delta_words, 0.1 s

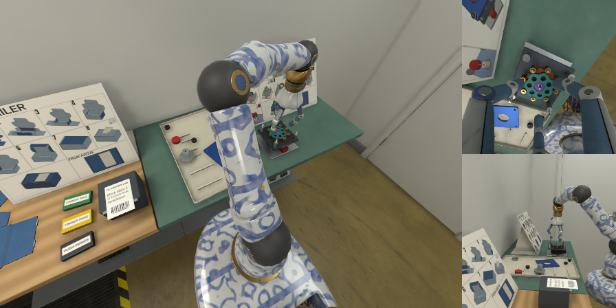R 201 496 533, -2 100 0, 34 0 -94, 71, tips 0 -35 146, 29 17 147, -54 30 147. Base. Camera 613, 0 80 60, 100 0 0

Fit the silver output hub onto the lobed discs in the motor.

R left 13 up 13 near 3 ccw 3 close 20t500511500i493496500m511494500
